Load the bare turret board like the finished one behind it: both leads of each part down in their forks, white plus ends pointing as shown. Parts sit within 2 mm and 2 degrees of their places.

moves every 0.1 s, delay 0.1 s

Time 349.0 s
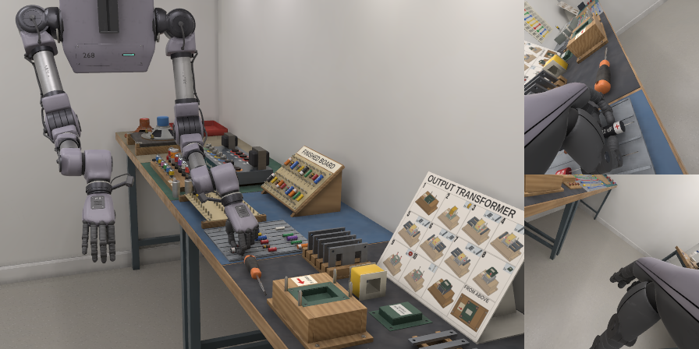C515 R404653627499600499524500403096t515488623i526605624m505606625r484606622l460602603e352593718 L484676679497600507444493582008t515470608i522437609m505456574r489460566l473462559e440606768

Lt500497500i500501500
Lt500494500i499505500
hold
Li499505500
L500500500t501501499i500501499
Lt501498498i500503498m500500498r500499499l500500499
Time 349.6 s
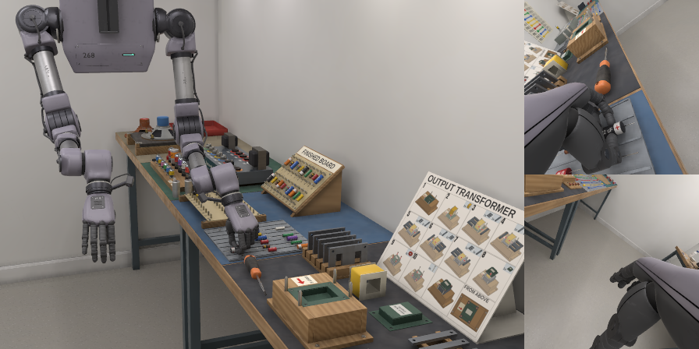C515 R404653627499600499524500403096t515488623i526605624m505606625r484606622l460602603e352593718 L484676679497600506444493582003t515466609i522440610m505456574r489460566l473462559e440606767

Lt502495497i500505496m500500497r500500497l500500497
Li500505497m500500497
Lt501493498i500506498m500500497r500500497
L500496500m500500497r500500497l500500498
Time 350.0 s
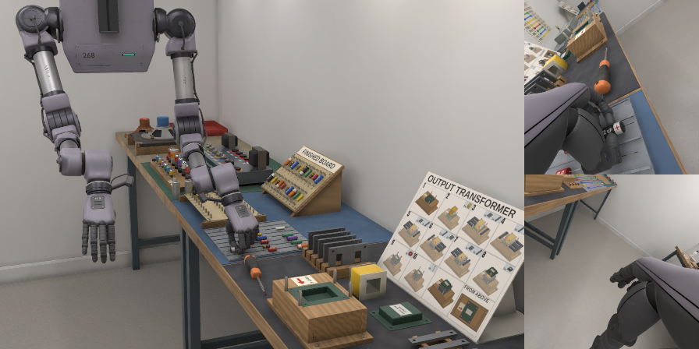C515 R404653627499600499524500403096t515488623i526605624m505606625r484606622l460602603e352593718 L484676679497600507444493582002t516466607i522441609m505456572r489460563l473462557e440606767

L500492500m500500497l500500498
L500487500m500500497r500500497l500500498
L500484501m500500497l500499498
L500479504m500500497r500499497l500499498
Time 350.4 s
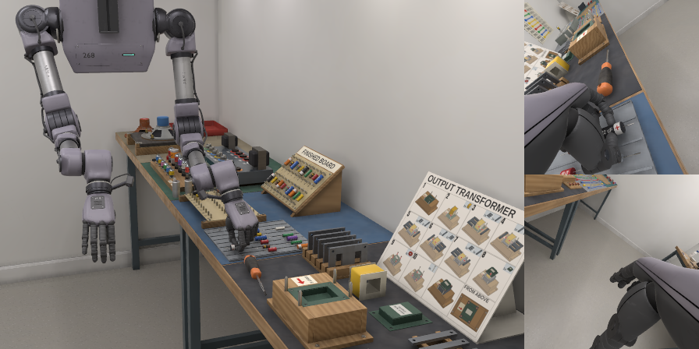C515 R404653627499600500524500403096t515488623i526605624m505606625r484606622l460602603e352593718 L484673679497600506444493582002t515466608i522441610m505456568r489460560l473462554e440606768

L500478511
L499483522501499501500m500500497r500499498l500499498
L499490533502498501500
L498496542503498501500
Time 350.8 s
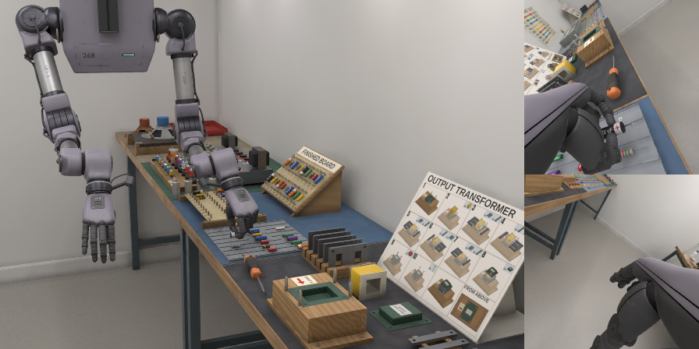C515 R404653627499600500524500403096t515488623i526605624m505606625r484606622l460602603e352593718 L484665683497600507444493582002t515466608i522441610m505456565r488459557l473461552e439607774

L498499548503498501500m500499499r500499499l500499499
L498501551503498502500
L498501555503498502500
L497500556503497502500
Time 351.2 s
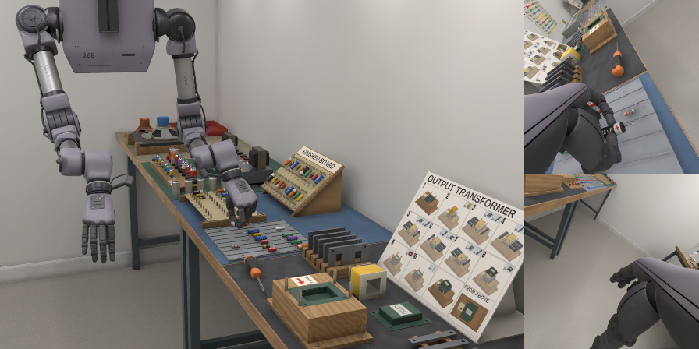C515 R404653627499600500524500403096t515488623i526605624m505606625r484606622l460602603e352593718 L483664702495599510441489580002t515466608i522441610m505455563r488458556l472460551e439607792

L497500557503497502500
L497500556503498502500
L498501556504498501500
L497501555503497501500
